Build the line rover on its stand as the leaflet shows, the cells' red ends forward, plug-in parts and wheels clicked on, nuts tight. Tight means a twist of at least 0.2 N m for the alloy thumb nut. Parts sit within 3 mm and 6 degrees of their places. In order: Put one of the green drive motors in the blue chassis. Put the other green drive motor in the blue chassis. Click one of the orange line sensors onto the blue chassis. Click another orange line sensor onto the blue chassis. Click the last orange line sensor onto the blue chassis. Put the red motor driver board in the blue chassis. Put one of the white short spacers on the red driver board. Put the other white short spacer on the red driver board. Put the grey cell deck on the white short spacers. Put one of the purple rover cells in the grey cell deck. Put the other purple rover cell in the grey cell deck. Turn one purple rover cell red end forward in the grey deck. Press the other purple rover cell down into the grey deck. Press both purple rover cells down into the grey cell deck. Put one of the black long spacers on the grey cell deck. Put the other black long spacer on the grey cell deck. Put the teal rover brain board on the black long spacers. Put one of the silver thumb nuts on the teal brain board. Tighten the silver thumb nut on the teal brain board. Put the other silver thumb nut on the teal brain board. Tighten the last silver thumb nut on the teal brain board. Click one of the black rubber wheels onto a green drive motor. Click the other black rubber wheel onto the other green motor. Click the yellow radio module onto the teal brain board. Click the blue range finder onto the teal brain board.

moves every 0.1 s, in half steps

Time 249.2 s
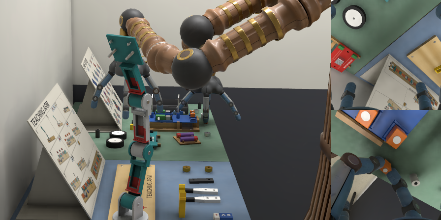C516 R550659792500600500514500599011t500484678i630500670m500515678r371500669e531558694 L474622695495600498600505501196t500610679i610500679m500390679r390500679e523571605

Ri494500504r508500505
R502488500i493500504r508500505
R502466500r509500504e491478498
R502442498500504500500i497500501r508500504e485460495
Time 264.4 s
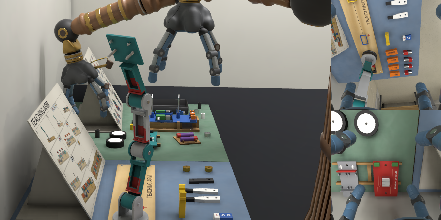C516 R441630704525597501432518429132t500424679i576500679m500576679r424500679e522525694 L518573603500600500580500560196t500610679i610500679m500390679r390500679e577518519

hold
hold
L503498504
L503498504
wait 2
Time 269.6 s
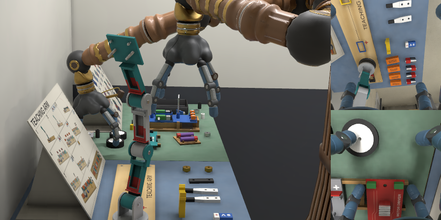C516 R450655705524597502437517424132t500424679i576500679m500576679r426499679e527544685 L518593603500600500580500560196t500610679i610500679m500390679r390500679e577537519

R496468501r500501500
R496462501498500500500t500502500i498500500m500498500r500501500
R484466499499500506500t500503500i495500500m500495500r504501500
R469476500498500511500t500502500i498500500m500498500r499501500
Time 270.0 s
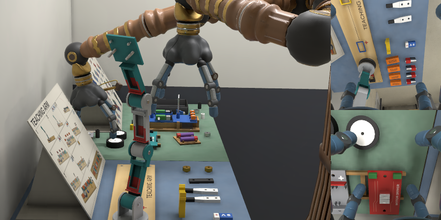C516 R447649705522597502437516424129t500426679i574500679m500574679r428500679e527540684 L518593603500600500580500560196t500610679i610500679m500390679r390500679e577537519

R453486497497500515500e484502524
R440494496498500519500e483506528
R438496494498500521500r499500500e485510526
R440496496498500521500
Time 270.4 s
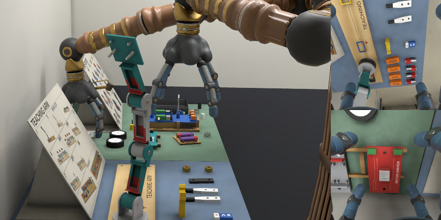C516 R434647703510599501435507424127t500426679i573500679m500573679r427500679e524540689 L518593603500600500580500560196t500610679i610500679m500390679r390500679e577537519

R448496496498500519500
R463496497499500515500
R482496500
R496498503499500504500
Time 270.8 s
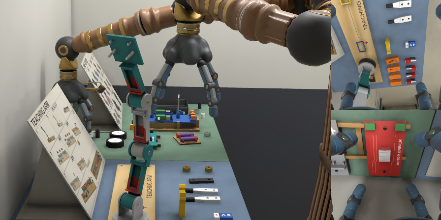C516 R425646703501600500435501424127t500426679i573500679m500573679r427500679e523542691 L518593603500600500580500560196t500610679i610500679m500390679r390500679e577537519

hold
hold
hold
hold
R503496504
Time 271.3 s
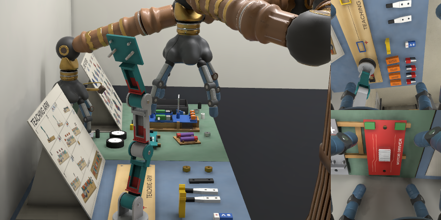C516 R425647703500600500435500424127t500426679i573500679m500573679r427500679e523542691 L518593603500600500580500560196t500610679i610500679m500390679r390500679e577537519

hold
hold
hold
R503520505500502500500t500502500i497500500m500497500r503500500
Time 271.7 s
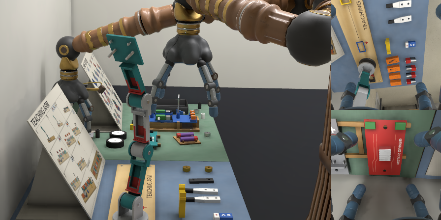C516 R424647703500600500435500424127t500426679i573500679m500573679r427500679e523541691 L518593603500600500580500560196t500610679i610500679m500390679r390500679e577537519

R503542505t500505500i492500500m500492500r508500500
R501550506500502500500t500501500i497500500m500497500r503500500
R498544502i502500500m500502500r498500500
R498536502r496500500e490532533
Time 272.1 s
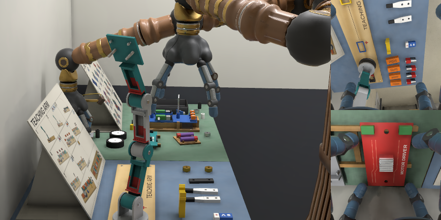C516 R424658704500600501434501425122t500428679i570500679m500571679r429500679e522549695 L518593603500600500580500560196t500610679i610500679m500390679r390500679e577537519

R500526502
R502512502
hold
Rt500505500i495500500m500495500r505500500
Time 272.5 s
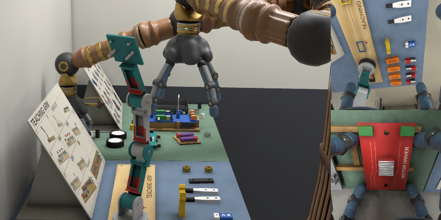C516 R424660704500600501434501425124t500428679i572500679m500572679r428500679e521552697 L518593603500600500580500560196t500610679i610500679m500390679r390500679e577537519

hold
Rt500505500i495500500m500495500r505500500
Rt500505500i495500500m499500500r501500500
Rt500501500i500500501
Rt500504499i495500499m500494499r506500499
Rt500508499i489499498m500487498r513500498
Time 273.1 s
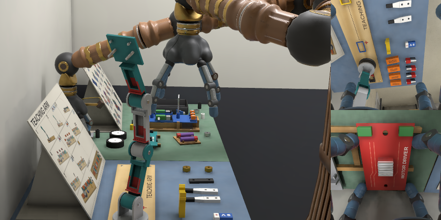C516 R424660704501600501434501425119t500430679i568501679m500569679r431500679e521552697 L518593603500600500580500560196t500610679i610500679m500390679r390500679e577537519

Rt500512499i484499498m500483498r517500498
Rr515502498
Rm497488499
Ri488497498m496489499r512505498
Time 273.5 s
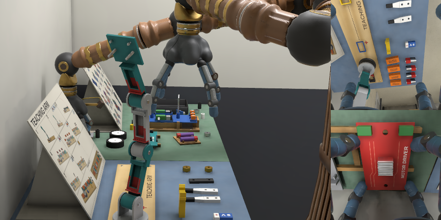C516 R424660704501600501434501425111t500432679i563503678m504563678r436497678e521552697 L518593603500600500580500560196t500610679i610500679m500390679r390500679e577537519

Ri489494498m494490498
hold
R504490501i488492498m493490498r512507498
R506470501
R511448502
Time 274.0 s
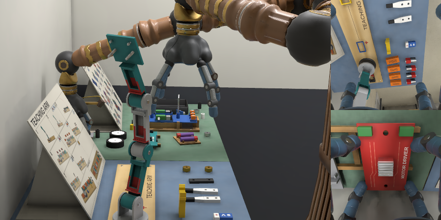C516 R424658704500600500434500425110t500433679i563503678m503563678r436497678e522550695 L517593603500600500580500560196t500610679i610500679m500390679r390500679e577537519

R518434500i488490498m492489499r512508499
R526428507e512446469
R535426520e516436468
R548426537500502500500i488489498m491489498r512509498e520432465
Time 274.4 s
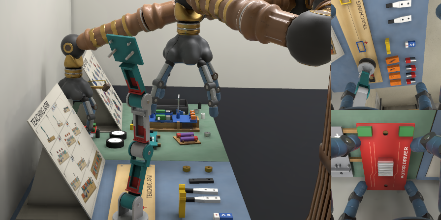C516 R429643705499600500434499425111t500433679i563503678m503563679r436497679e526535685 L518593603500600500580500560196t500610679i610500679m500390679r390500679e577537519

R562426555
R569428568502502498500
R574436573e521442482
R577446578502502498500m490489498r513510498e520442488
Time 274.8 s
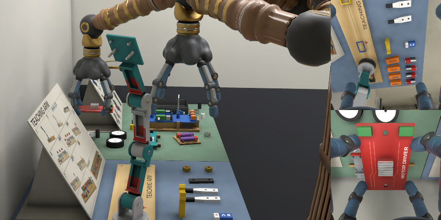C516 R444628718499600499433499426111t500433679i564502679m503563679r436498679e533518677 L518593603500600500580500560196t500610679i610500679m500390679r390500679e577537519

R580454582e515448495
R583466585503502495500e512458500
R584478585e507470503
R584488585502502498500i489490498m489489498e502474508
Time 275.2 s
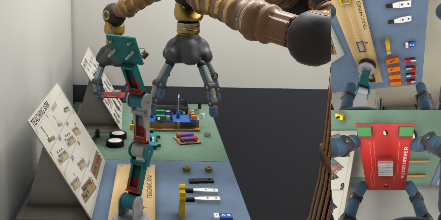C516 R462621735499600500432500427111t500433679i564502679m503564679r436498679e537506676 L518593603500600500580500560196t500610679i610500679m500390679r390500679e577537519

R585496587e496478513
R587498588e493482518
R587498588502502498500e491512506
R587498587e487522507
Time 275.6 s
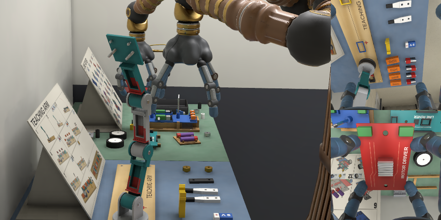C516 R482620754499600500431500427111t500433679i564502679m503564679r436498679e537502679 L518593603500600500580500560196t500610679i610500679m500390679r390500679e577537519

R585500587e482510520
R582504583e477500529
R576510574502502498500e476502531
R559516558e477510529
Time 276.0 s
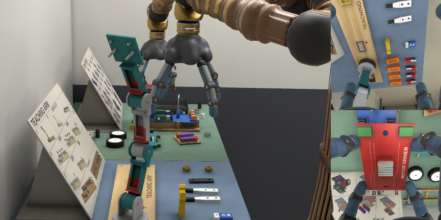C516 R500621771500600501431500428111t500433679i564502679m503564679r436498679e532502685 L518593603500600500580500560196t500610679i610500679m500390679r390500679e577537519

R536522536e482518520
R518518517
R507508507
hold
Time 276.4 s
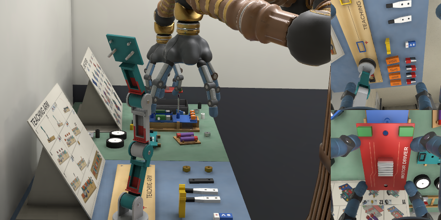C516 R504625776500600501430501428111t500433679i564502679m503564679r436498679e530504688 L518593603500600500580500560196t500610679i610500679m500390679r390500679e577537519

hold
hold
hold
hold
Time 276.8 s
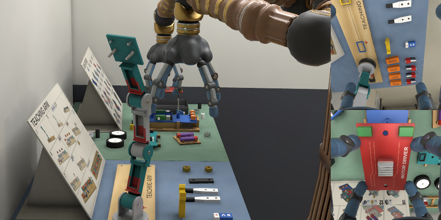C516 R505625776501600501430501428111t500433679i564502679m503564679r436498679e530504688 L518593603500600500580500560196t500610679i610500679m500390679r390500679e577537519

R500500502
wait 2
R502500502
hold
R502500502
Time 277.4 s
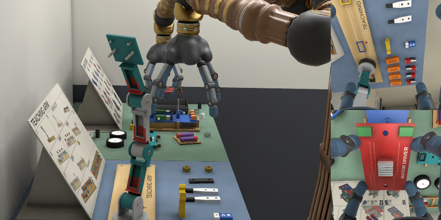C516 R504625776501600501430501428111t500433679i564502679m503564679r436498679e530505688 L518593603500600500580500560196t500610679i610500679m500390679r390500679e577537519

R504504501
R506508499498502502500
R504510499
R502508502
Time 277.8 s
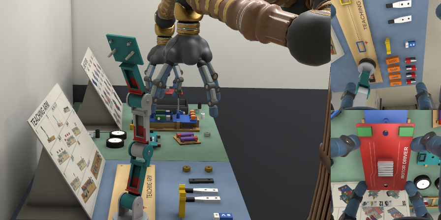C516 R505627775500600501430500429111t500433679i564502679m503564679r436498679e529505688 L518593603500600500580500560196t500610679i610500679m500390679r390500679e577537519

R502508502
R502508502
R502508502
R502508502
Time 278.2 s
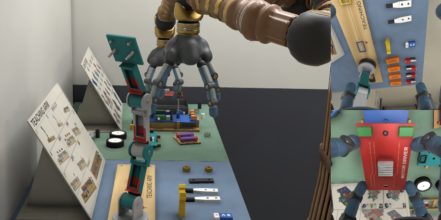C516 R505629775500600501430500429111t500433679i564502679m503564679r436498679e529507688 L518593603500600500580500560196t500610679i610500679m500390679r390500679e577537519

R502508502
R503508504
hold
hold
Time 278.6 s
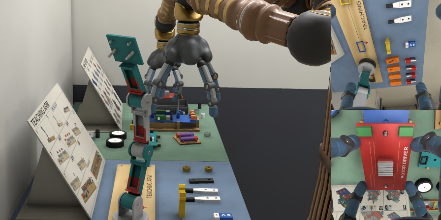C516 R505631775500600501430500429111t500433679i564502679m503564679r436498679e528508688 L518593603500600500580500560196t500610679i610500679m500390679r390500679e577537519

hold
R502516502
R502536502e491524504
R502546502e487530509
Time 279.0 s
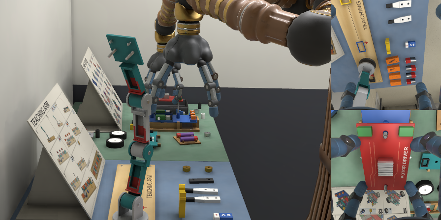C516 R505635775500600501430500429111t500433679i564502679m503564679r436498679e527511688 L518593603500600500580500560196t500610679i610500679m500390679r390500679e577537519

R502546502e489532506
R502544502e491534504
R502540502e492532502
R502530502e494524501
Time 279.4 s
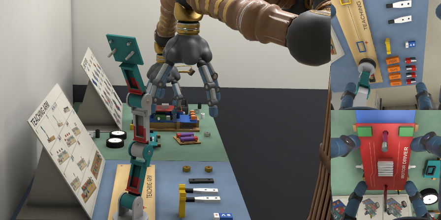C516 R505645775500600501430500429111t500433679i564502679m503564679r436498679e525518690 L518593603500600500580500560196t500610679i610500679m500390679r390500679e577537519

R502520502e496516501
Re498510500
R503502504t500507499i491493498m492491498r510507498
Rt500502500i497497500m497497500r503503500
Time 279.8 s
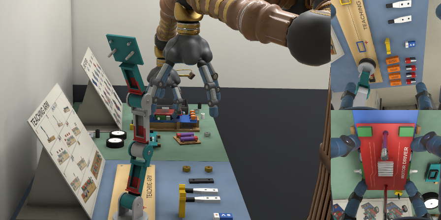C516 R505648775500600501430500429112t500432679i564503678m503564679r435497679e525520690 L518593603500600500580500560196t500610679i610500679m500390679r390500679e577537519

Rt500499500i501500500m500501500r499500500
Rt500498500m500501500r499500500
Rt500498500i502499500m499502500r498501500
Rt500498500i502499500m499502500r497501500
Rt500494500i507499500m498508500r493501500
Rt500493500i510498500m497510500r491502500
Rt500496500i507498500m498507500r494502500
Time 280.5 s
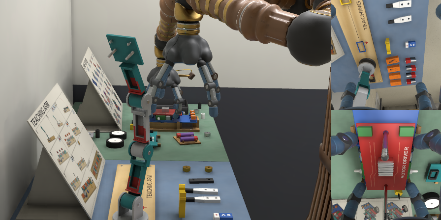C516 R505648775500600501430500429126t500426679i571502679m502572679r428498679e524520690 L518593603500600500580500560196t500610679i610500679m500390679r390500679e577537519

Rt500501500i503498500
Rt500502500m499500500r500501500
hold
hold
R502486502
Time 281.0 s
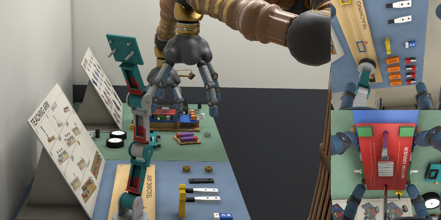C516 R505647775500600501430500429129t500426679i574500679m500574679r426500679e524520690 L518593603500600500580500560196t500610679i610500679m500390679r390500679e577537519

R502472502
R502466502e507476494
R502464502e506474499
R500464502e507478494
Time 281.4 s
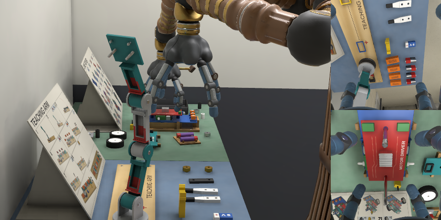C516 R505640775499600501430500429129t500426679i574500679m500574679r426500679e526515689 L518593603500600500580500560196t500610679i610500679m500390679r390500679e577537519

R502466502e509478492
R502468502e509480492
R503466504e507480496
R505468505e507480494
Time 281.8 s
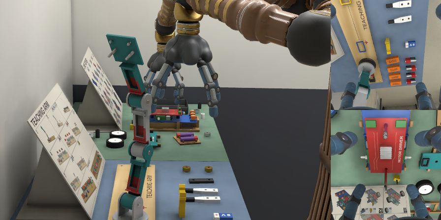C516 R505632775500600501430500429129t500426679i574500679m500574679r426500679e528510688 L518593603500600500580500560196t500610679i610500679m500390679r390500679e577537519

R507468507500502500500e506482499
R515476513500504500500e502486502
R522484520500504500500t500503500i497500500m500497500r503500500e498492509
R525492523500504500500t500508500i491500500m500492500r508500500
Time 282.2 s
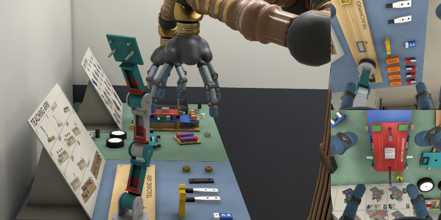C516 R508628778499600501428500431126t500428679i573500679m500573679r427500679e529506689 L518593603500600500580500560196t500610679i610500679m500390679r390500679e577537519

R527496523500506500500t500512500i488500500m500488500r512500500
R529500525500506500500t500512500i488500500m500488500r512500500
R529500525500504500500t500512500i488500500m500488500r512500500
R527502523500504500500t500512500i488500500m500488500r512500500
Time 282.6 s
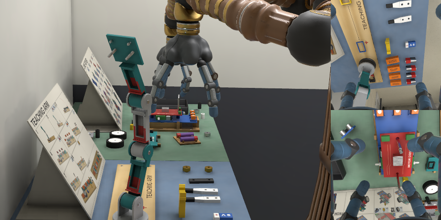C516 R514628783499600501425500433096t500443679i559500679m500559679r441500679e527506692 L518593603500600500580500560196t500610679i610500679m500390679r390500679e577537519

R527504523498506498500t500512500i488500500m500488500r513500500
R527506523498506498500t500512500i488500500m500488500r513500500e486502523
R527506523500506500500t500512500i488500500m500488500r513500500e489500518
R527504523t500512500i488500500m500488500r513500500
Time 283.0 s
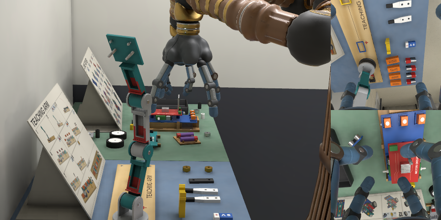C516 R520629787500600500422500437066t500459679i544500679m500544679r457500679e524506697 L518593603500600500580500560196t500610679i610500679m500390679r390500679e577537519

R527504523500504500500t500512500i488500500m500488500r513500500
R528506525500506500500t500512500i488500500m500488500r513500500
R529506525500506500500t500512500i488500500m500487500r514500499
R527506523500506500500t500506500i488500500m500487500r507500499
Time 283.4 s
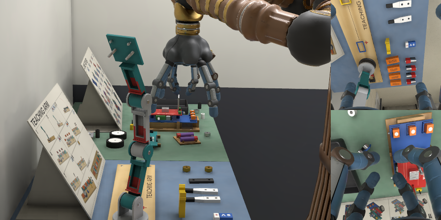C516 R526630792500600500420500440036t500474679i530500679m500530679r472500679e522508702 L518593603500600500580500560196t500610679i610500679m500390679r390500679e577537519

R527506523500506500500t500505500i494500500m500494500r507500500
R529506523500504500500i494500500m500495500r504500500
R527506523500504500500t500504499i496500498m500495498r505500498e489504527
R527506523500506500500t500501500i498500500m500498500r501500500
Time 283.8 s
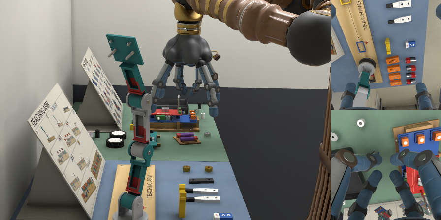C516 R531632797500600500418500443025t500478679i523500678m500523679r478500678e519510707 L518593603500600500580500560196t500610679i610500679m500390679r390500679e577537519

R527506523500506500500i499500500m500499500
R529508523500506500500
R527508523498504500500
R527510523500504500500
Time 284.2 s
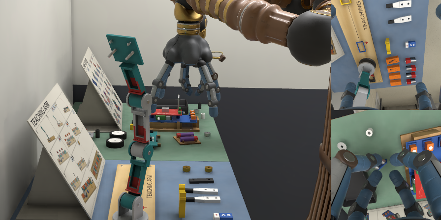C516 R537633801499600500416500446026t500477679i523500679m500523679r477500679e517512713 L518593603500600500580500560196t500610679i610500679m500390679r390500679e577537519

R527510523500506500500
R527510523500506500500
R525512522500504500500e491510526
R525514522500504500500
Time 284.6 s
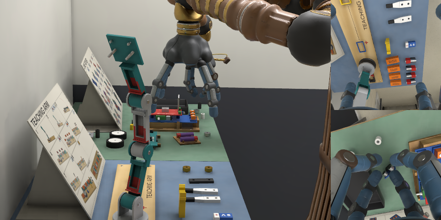C516 R543636806500600500414500450026t500477679i523500679m500523679r477500679e515515719 L518593603500600500580500560196t500610679i610500679m500390679r390500679e577538519

R525516522500504500500
R524520518500504500500
R519524514500504500500
R513528512
